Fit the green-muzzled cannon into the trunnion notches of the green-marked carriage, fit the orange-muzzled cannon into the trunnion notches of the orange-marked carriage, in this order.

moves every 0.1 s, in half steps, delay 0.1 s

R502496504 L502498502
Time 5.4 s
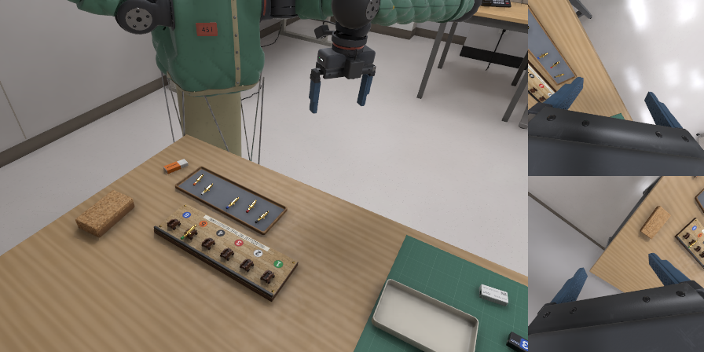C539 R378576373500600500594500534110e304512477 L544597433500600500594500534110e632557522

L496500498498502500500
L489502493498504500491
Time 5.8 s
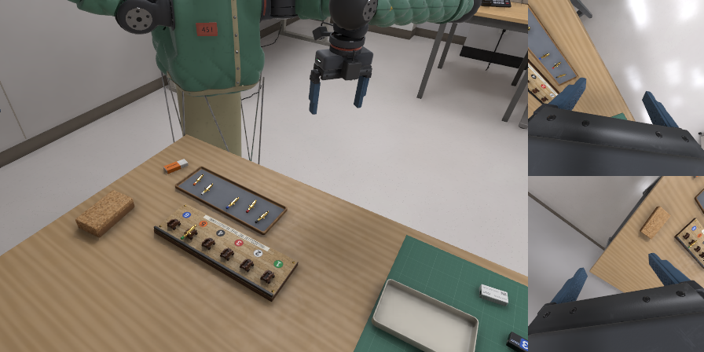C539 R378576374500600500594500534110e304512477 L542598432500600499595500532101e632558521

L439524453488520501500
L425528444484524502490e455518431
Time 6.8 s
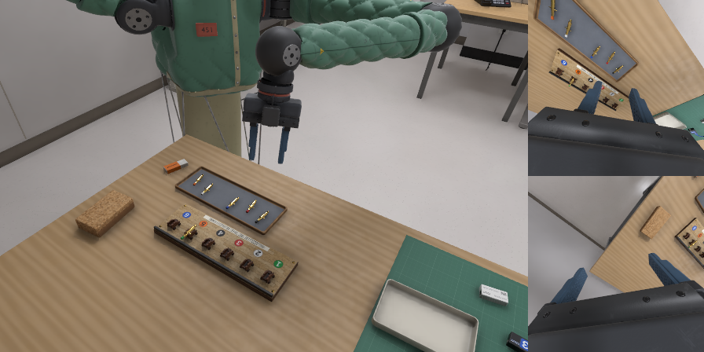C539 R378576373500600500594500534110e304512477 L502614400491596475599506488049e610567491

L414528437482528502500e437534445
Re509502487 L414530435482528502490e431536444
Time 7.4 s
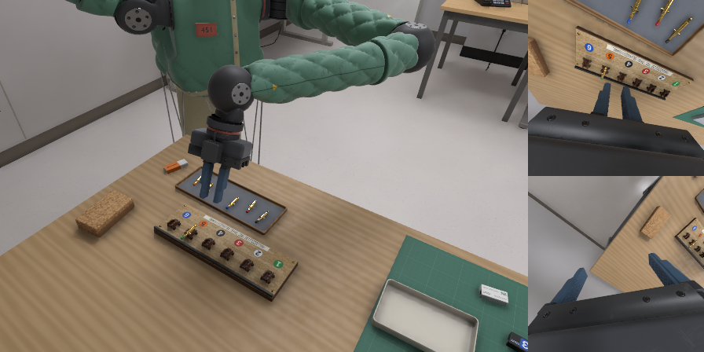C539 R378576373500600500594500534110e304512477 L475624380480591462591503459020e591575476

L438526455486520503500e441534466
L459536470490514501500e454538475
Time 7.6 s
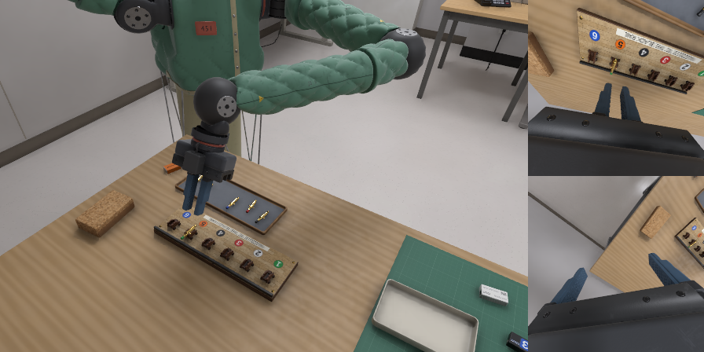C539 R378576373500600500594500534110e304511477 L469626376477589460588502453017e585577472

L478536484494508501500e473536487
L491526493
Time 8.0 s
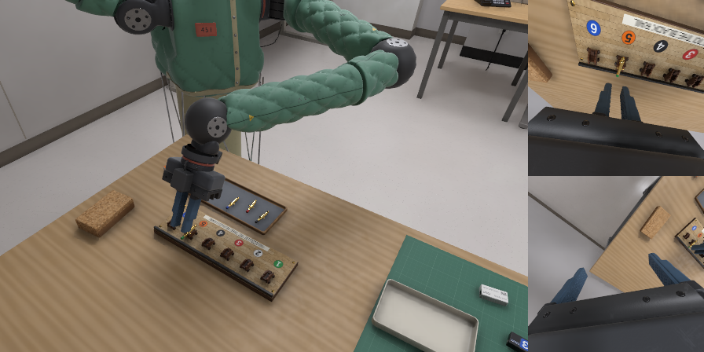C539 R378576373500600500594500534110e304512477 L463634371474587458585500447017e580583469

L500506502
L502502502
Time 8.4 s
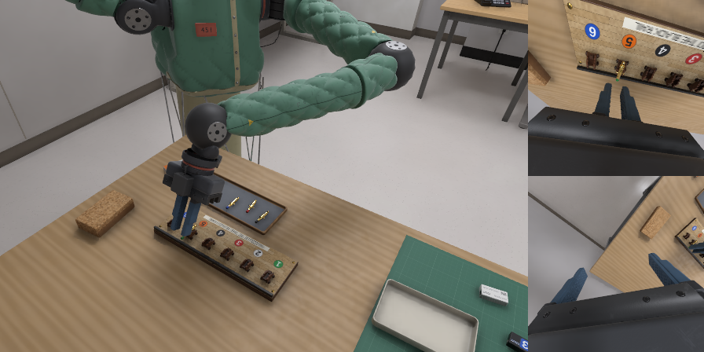C539 R378576373500600500594500534110e304512477 L463636371474587458585500447017e579584469

hold
hold
hold
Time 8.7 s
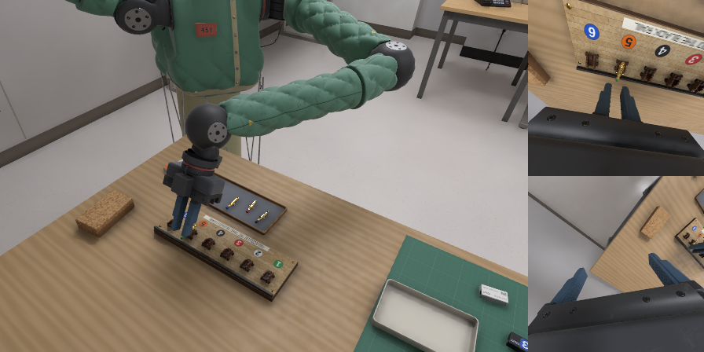C539 R378576373500600500594500534110e304512477 L463636371474587458585500447017e579584469

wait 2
L502494504
hold
L502494504
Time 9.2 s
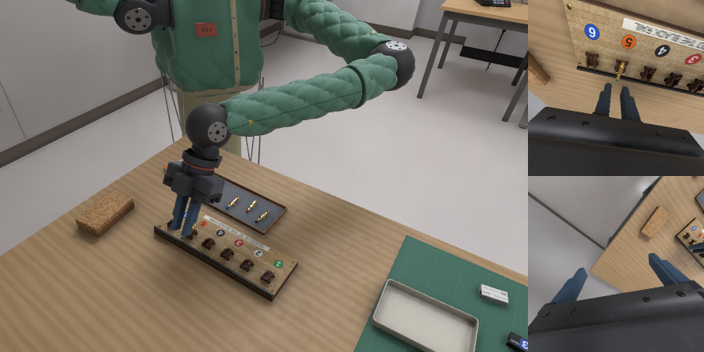C539 R378576373500600500594500534110e304512477 L463636371474587458585500447017e580584469

L502496504
hold
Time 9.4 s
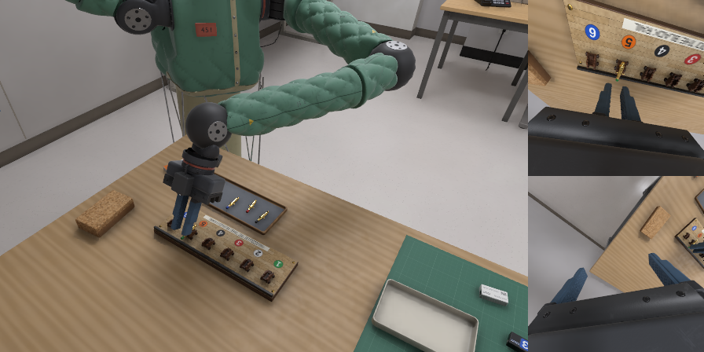C539 R378576373500600500594500534110e304512477 L463636371474587458585500447017e580584469

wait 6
L500498502
hold
L500498500
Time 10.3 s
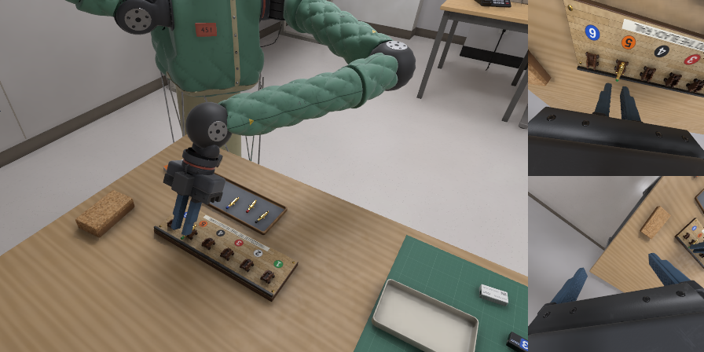C539 R378576373500600500594500534110e304512477 L463636371474587458585500447017e580584470

hold
L500498502
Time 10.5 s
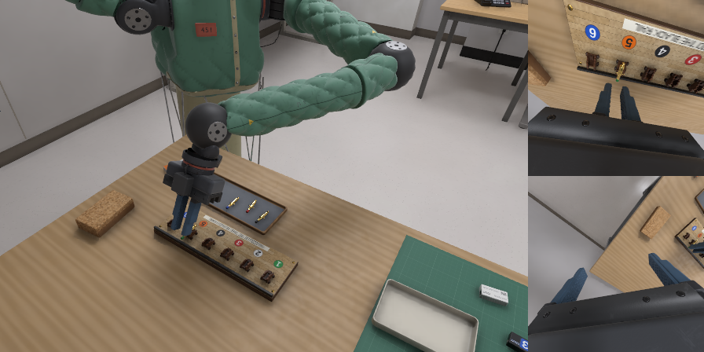C539 R378576373500600500594500534110e304512477 L463636371474587458585500447017e580584469

hold
hold
hold
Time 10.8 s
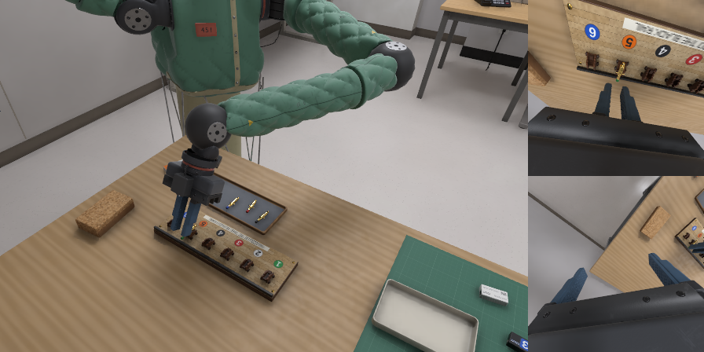C539 R378576373500600500594500534110e304512477 L463636371474587458585500447017e579584469

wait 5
L502494504498500500500
L502496504
hold
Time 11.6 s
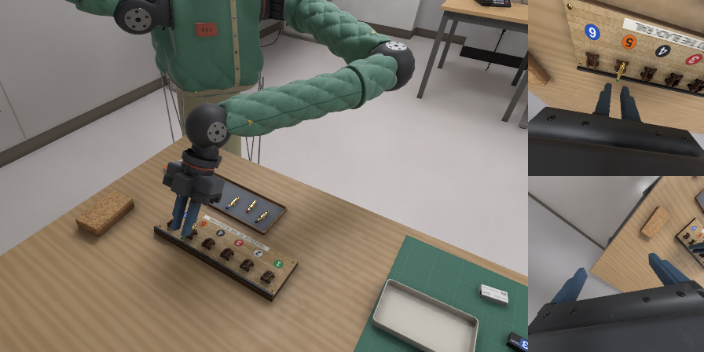C539 R378576373500600500594500534110e304512477 L463636371474587457585500447017e580584469

L502498502
hold
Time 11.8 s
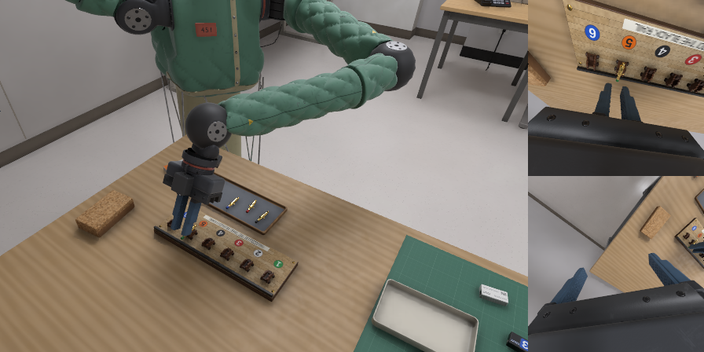C539 R378576373500600500594500534110e304512477 L463636371474586457585500447017e580584470

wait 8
L500496502
hold
L500498502
hold
hold
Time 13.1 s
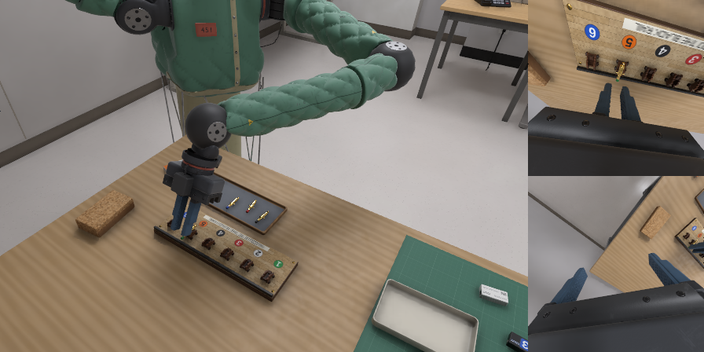C539 R378576373500600500594500534110e304512477 L463636371474586457585500447017e580585469

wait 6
L502504502
L502512502
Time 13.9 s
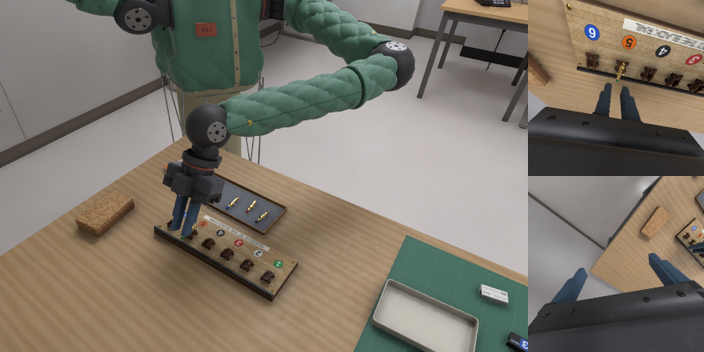C539 R378576373500600500594500534110e304512477 L463636371474586457585500447017e580585469

L502518502
L502518502
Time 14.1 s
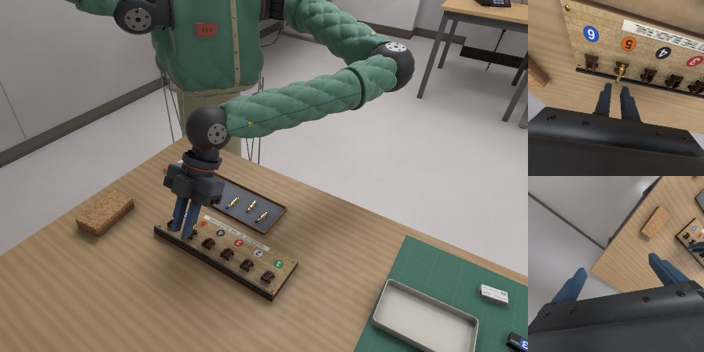C539 R378576373500600500594500534110e304512477 L463638371474586457585500447017e580585470

L500514502
L500508504
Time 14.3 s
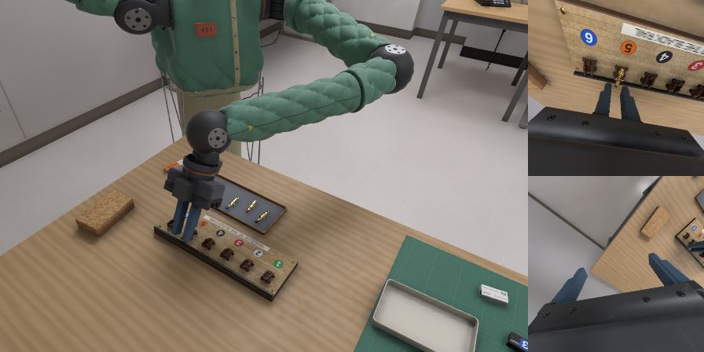C539 R378576373500600500594500534110e304512477 L463640371474587457585500447017e579587470

L500502504
L502500502
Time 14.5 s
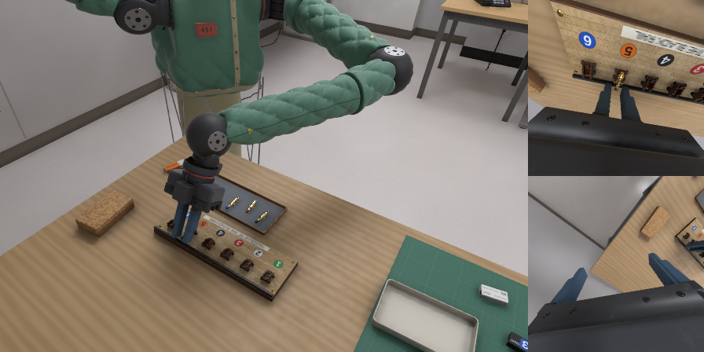C539 R378576373500600500594500534110e304512477 L463641371474587457585500447017e579588470

L502498502
L502498502500500500483
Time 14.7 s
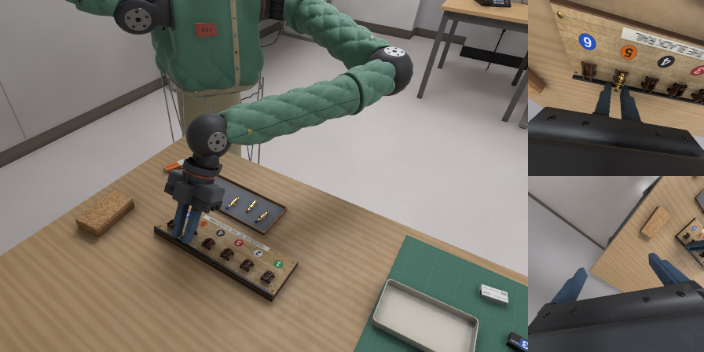C539 R378576373500600500594500534110e304512477 L463642371474586457585500447017e579588470

hold
hold
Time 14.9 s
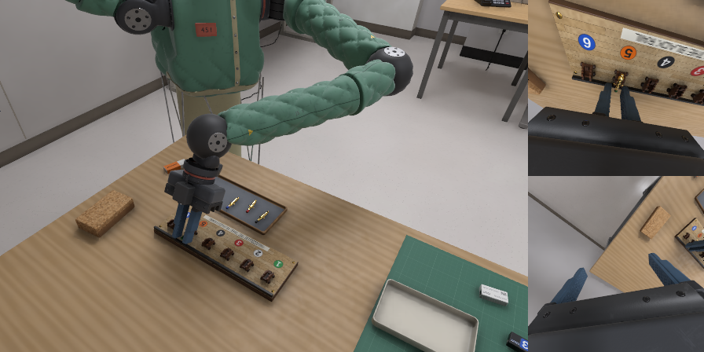C539 R378576373500600500594500534110e304512477 L463642371474587457585500447017e579588470

hold
L500492504
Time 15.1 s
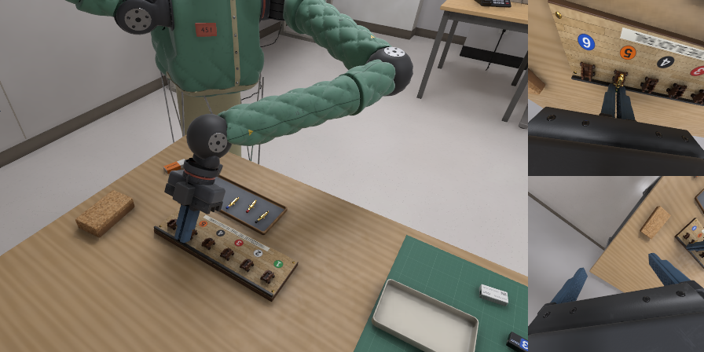C539 R378576373500600500594500534110e304512477 L463642371474587457585500447005e579588470

L500486502e490498495
L502480502e489492493
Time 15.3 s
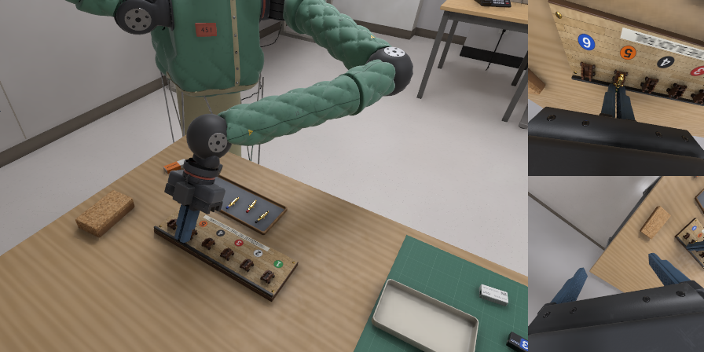C539 R378576373500600500594500534110e304512477 L463642371474587457585500447005e579588470

L502476502e492490495
L502476504
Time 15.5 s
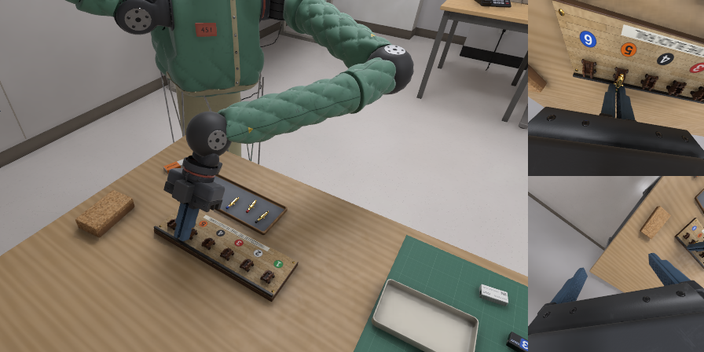C539 R378576373500600500594500534110e304512477 L463640371474587457585500447005e579586469

L502480502
L502488502
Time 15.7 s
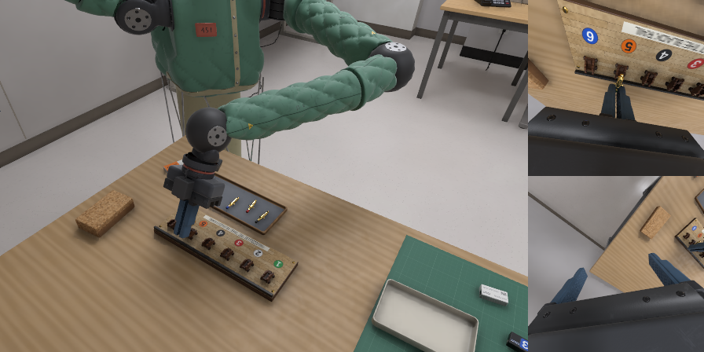C539 R378576373500600500594500534110e304512477 L463638371474587457585500447005e580585469

hold
L500496502
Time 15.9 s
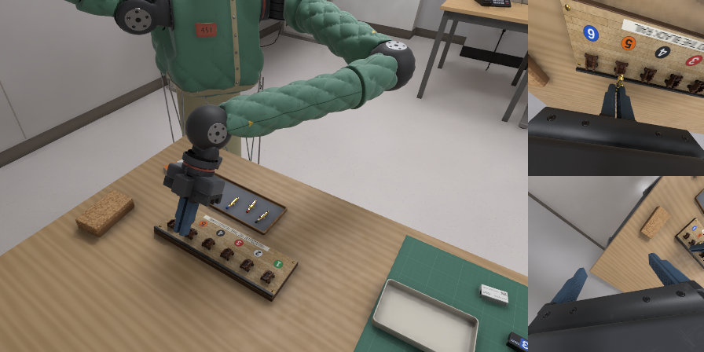C539 R378576373500600500594500534110e304512477 L463637371474587457585500447005e580584469

hold
hold
L510494499
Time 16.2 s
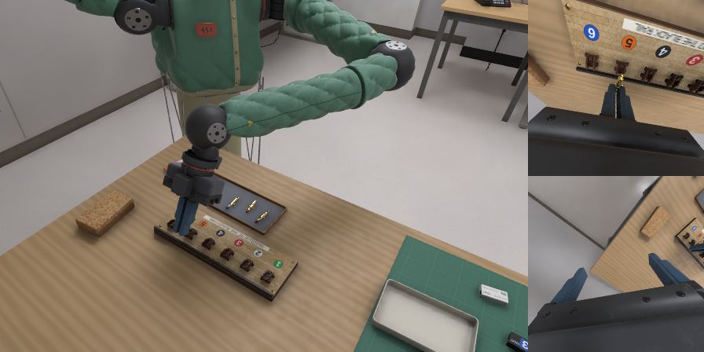C539 R378576373500600500594500534110e304512477 L463637371474587457585500447005e579584469

L521494492
L541492478
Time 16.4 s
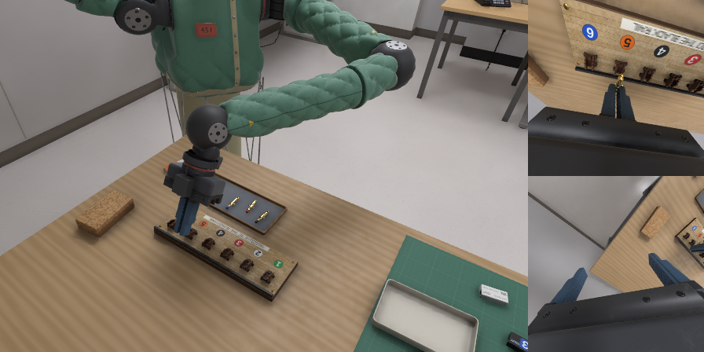C539 R378576373500600500594500534110e304512477 L464636371474587457585500447005e580584470

L556492468
L573492457
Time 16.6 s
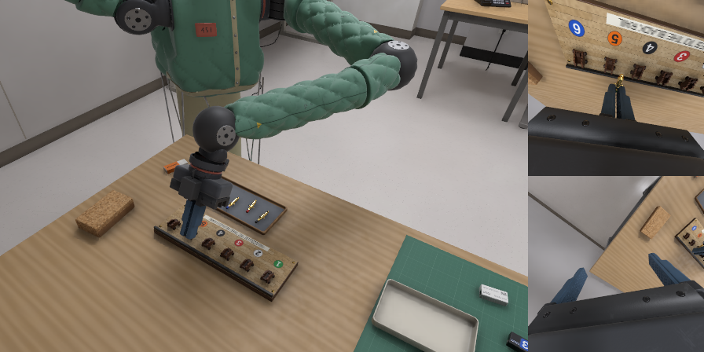C539 R378576373500600500594500534110e304512477 L467636369474587457585500447005e581584470

L588496451500502500500e515508510
L592496447e511508507
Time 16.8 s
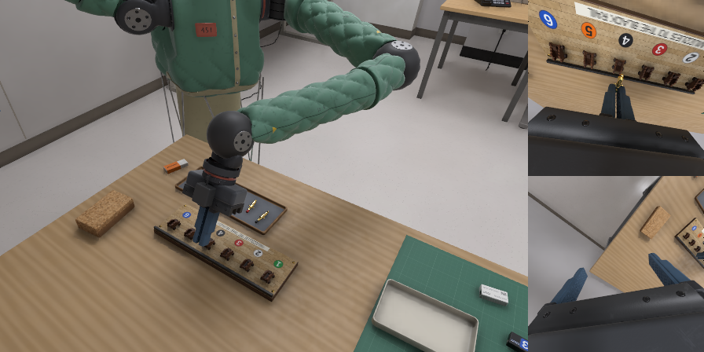C539 R378576373500600500594500534110e304512477 L474636364474587458585500447005e583585472

L592496445e508508505
L588496449
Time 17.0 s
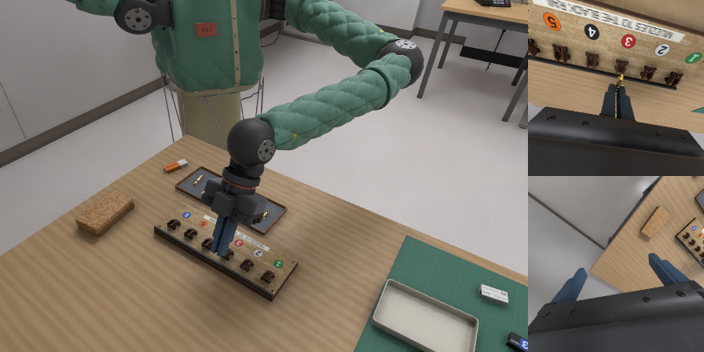C539 R378576373500600500594500534110e304512477 L485636357473587458584500446005e586585473

L577496456
L564498463
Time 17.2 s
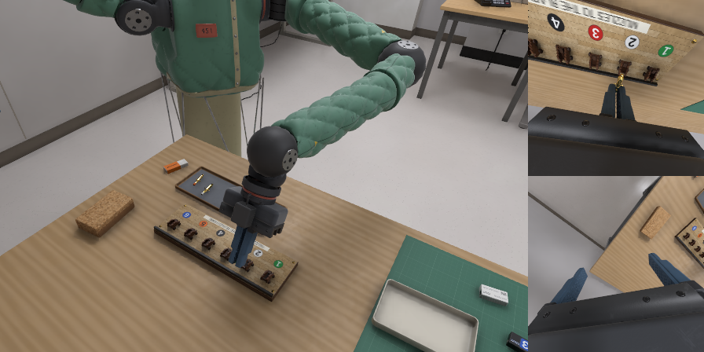C539 R378576373500600500594500534110e304512477 L494636352473587458584500446005e588585474

L551502471
L532510483
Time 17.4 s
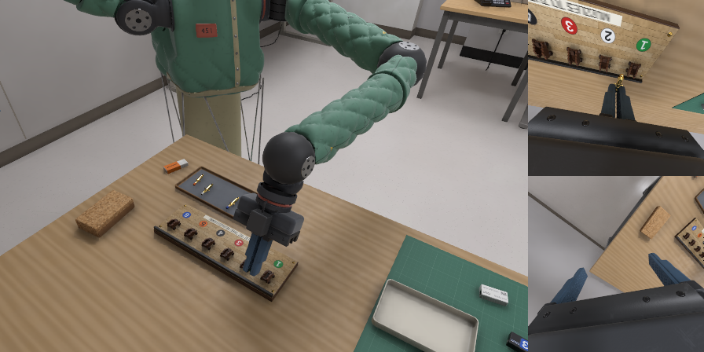C539 R378576373500600500594500534110e304512477 L499636348473587458584500446005e588586475

L515516496
L504516502
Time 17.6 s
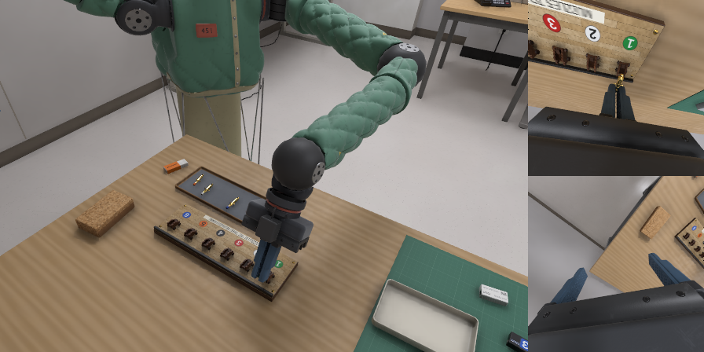C539 R378576373500600500594500534110e304512477 L503638346473587458584500447005e589587475

L502508502
L502504502e485504490
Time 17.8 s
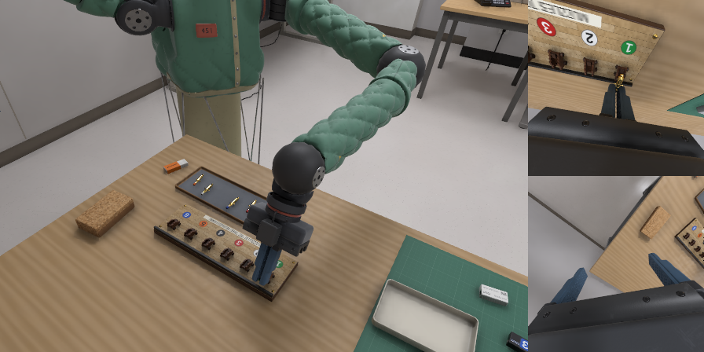C539 R378576373500600500594500534110e304512477 L503639346474587458585500447005e589588475

hold
hold
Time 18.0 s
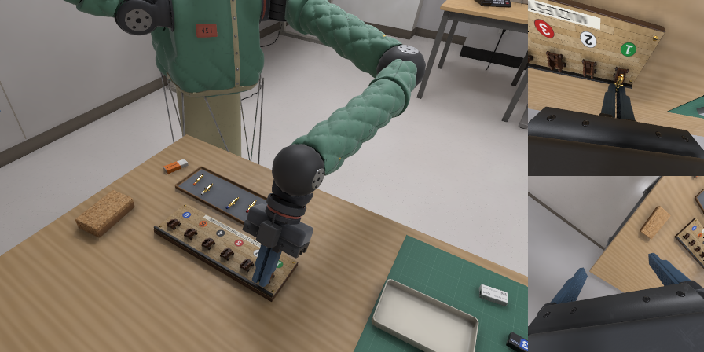C539 R378576373500600500594500534110e304512477 L503640346474587458585500447005e589588475

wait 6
L500498502
L500500502
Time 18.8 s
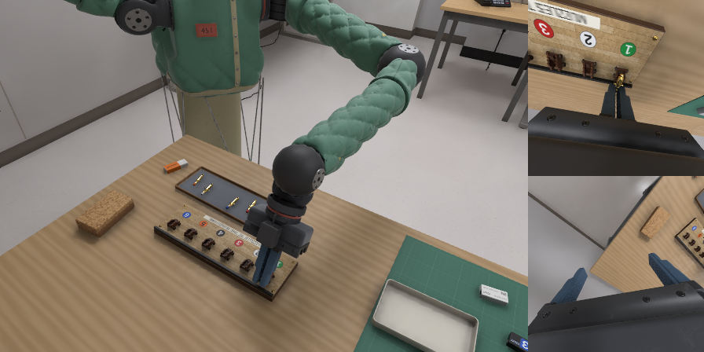C539 R378576373500600500594500534110e304512477 L503640346474587458585500447005e589588475

L500502502
L502502502
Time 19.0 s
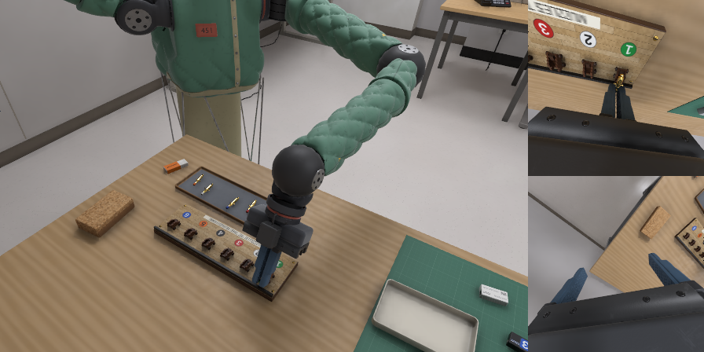C539 R378576373500600500594500534110e304512477 L503641346474587458585500447005e589588475

L502502504
L502502504
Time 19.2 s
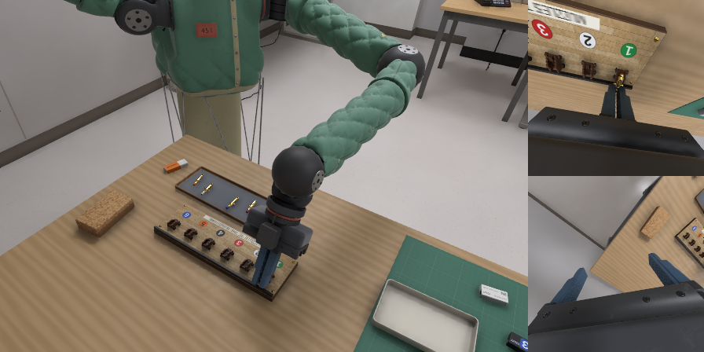C539 R378576373500600500594500534110e304512477 L503641346474587458585500447005e588588475

hold
hold
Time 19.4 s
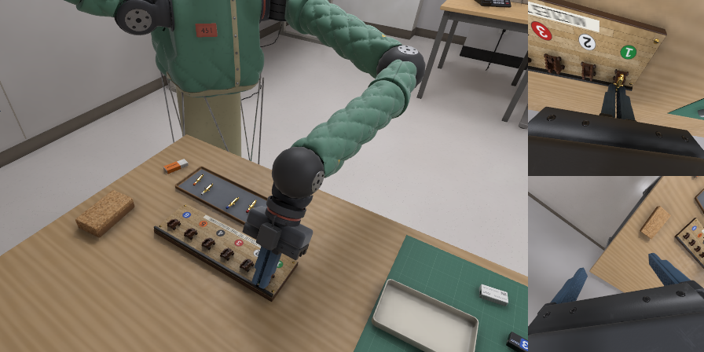C539 R378576373500600500594500534110e304512477 L503642346474587458585500447005e589589475

L502498502498500498511
hold
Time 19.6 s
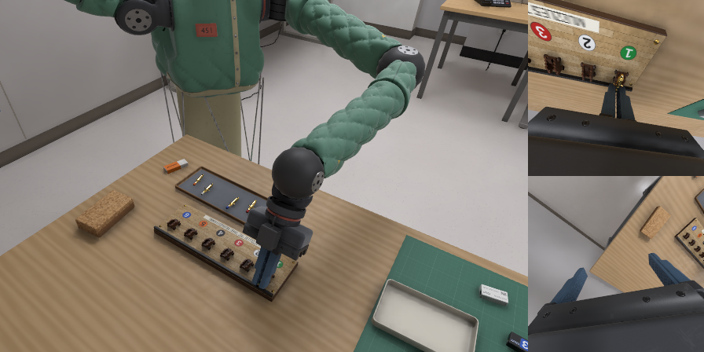C539 R378576373500600500594500534110e304512477 L503642346474587458585500447005e589589475

L500498502500500500500
L500496502
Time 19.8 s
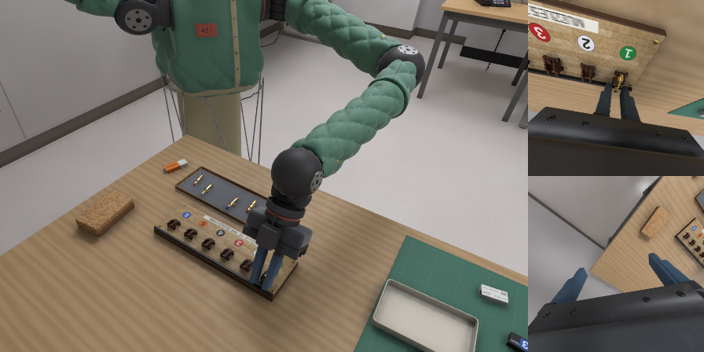C539 R378576373500600500594500534110e304512477 L503642346474587457585499447016e589589475

hold
L503488506
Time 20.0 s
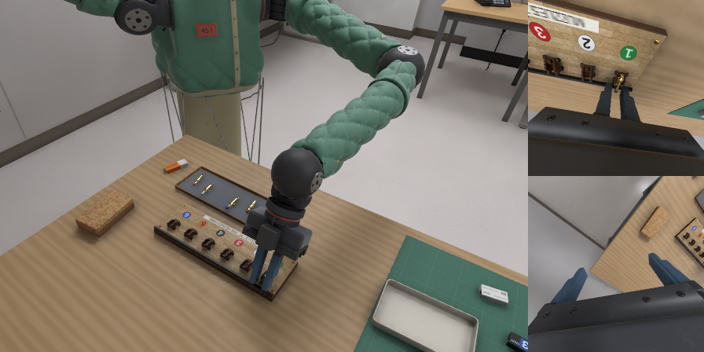C539 R378576373500600500594500534110e304512477 L503642346474587458585499447016e588589475

L507478513
L505464527500500502500
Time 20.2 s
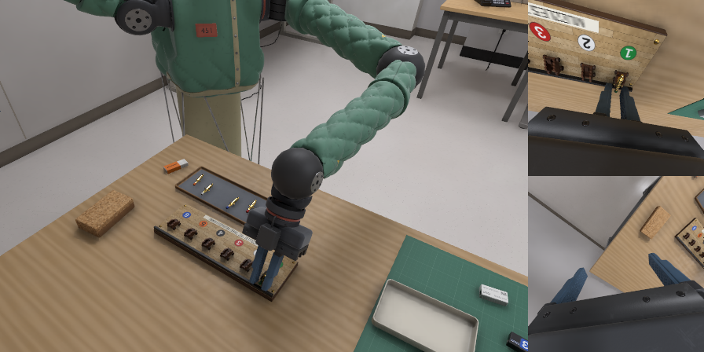C539 R378576373500600500594500534110e304512477 L503642346474587458585499447016e589589475

L500458542
L479468562500496500500
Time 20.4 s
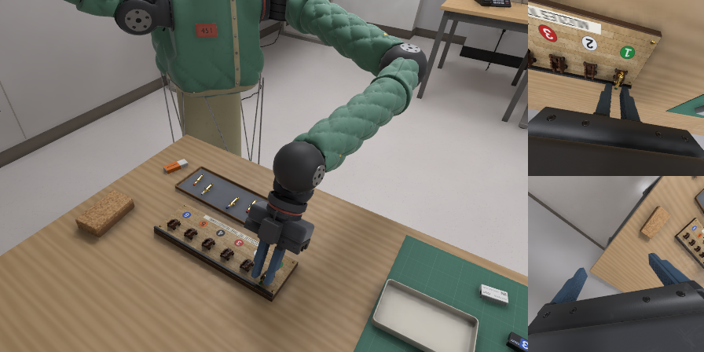C539 R378576373500600500594500534110e304512477 L504639348474587458585499447016e591587476

L457484580502494500500e511490507
L444496591502492500500e511490507
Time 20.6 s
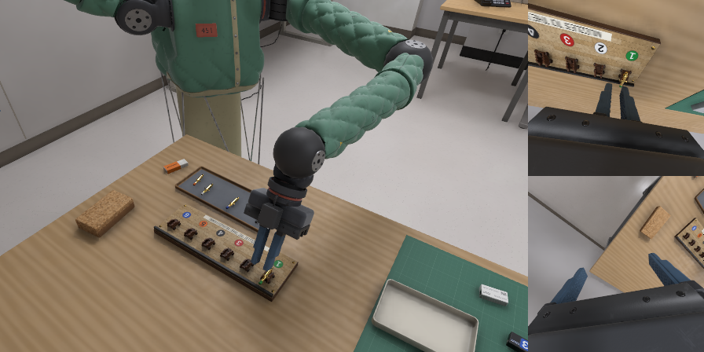C539 R378576373500600500594500534110e304512477 L503635354474586457585500447016e594586479

L442496592502492500500
L442502594502494498500
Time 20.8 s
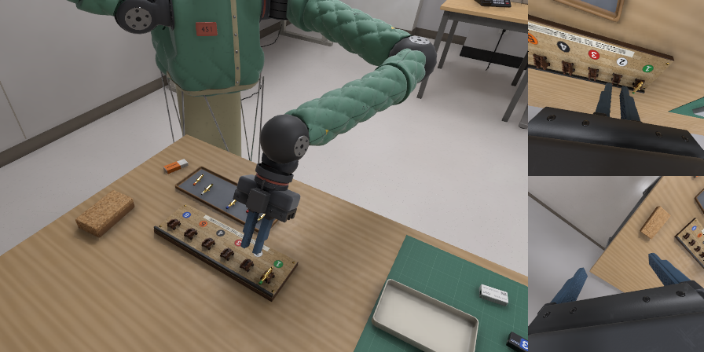C539 R378576373500600500594500534110e304512477 L498635360475587457586500449016e596583480

L442496592502494500500
L444498593502494500500e496502498
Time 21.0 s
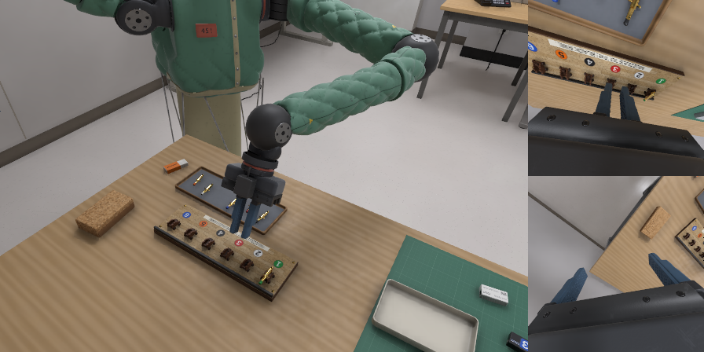C539 R378576373500600500594500534110e304512477 L491635372477587457588500452016e598583481

L442498592502494500500e491500493
L442496592502494500500e487502491
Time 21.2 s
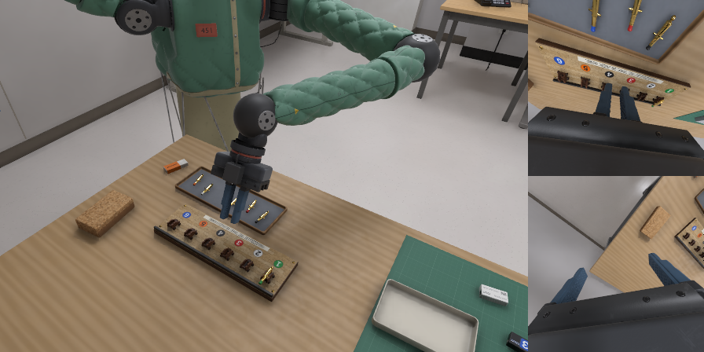C539 R378576373500600500594500534110e304512477 L486635379477587456589500454016e599583482

L442500592502492500500e483508488
L444496591502492500500e481500486
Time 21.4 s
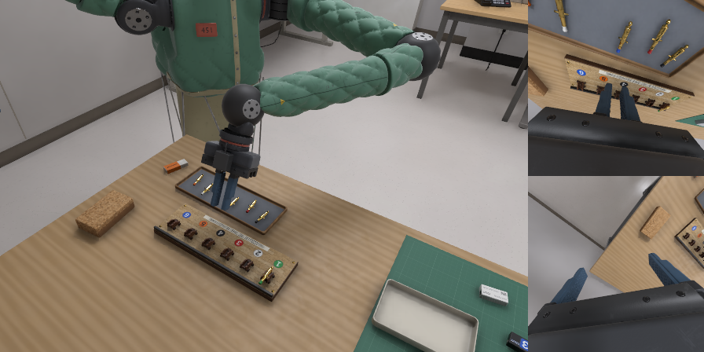C539 R378576373500600500594500534110e304512477 L479635391479587456590500456016e598583481

L444498591502494498500
L449498585502494500500
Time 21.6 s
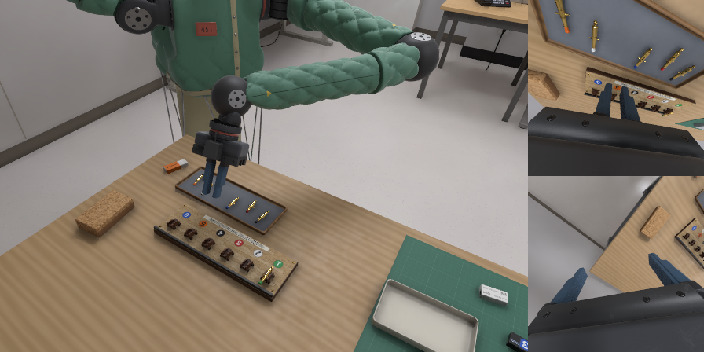C539 R378576373500600500594500534110e304512477 L473635400480588456591500459016e597582481

L454498576502494500500
L461502564
